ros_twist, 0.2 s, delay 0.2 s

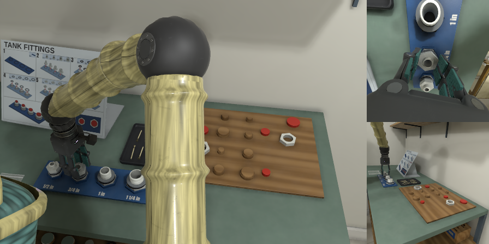R 600 168 61, 0 1 -100, -96 28 1, 42. Base. Camera -39 -262 869, 73 11 -67, 14 -99 -1

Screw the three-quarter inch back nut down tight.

twist: {linear: {x: 0.000, y: 0.000, z: 0.000}, angular: {x: 0.01, y: 0.01, z: -0.02}}
gripper: {position: 0.037}
cmd_vel: {linear: {x: 0.000, y: 0.000}, angular: {z: 0.00}}
